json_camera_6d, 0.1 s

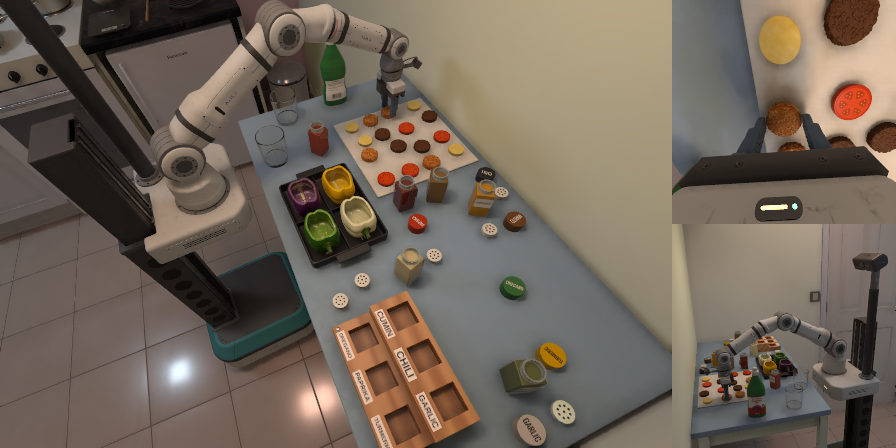R 185 -407 1170, 7 57 82, 39 74 -54, 51. Base. Camera 787, -7 -56 -83
{"arm": {"position": [0.185, -0.407, 1.170], "rotation": [0.919, -0.356, 0.170, 0.389, 0.744, -0.544], "gripper": 0.051}, "base": [0.000, 0.000, 0.000]}

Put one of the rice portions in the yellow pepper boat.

{"arm": {"position": [0.185, -0.414, 1.160], "rotation": [0.919, -0.356, 0.170, 0.389, 0.744, -0.544], "gripper": 0.050}, "base": [0.000, 0.000, 0.000]}
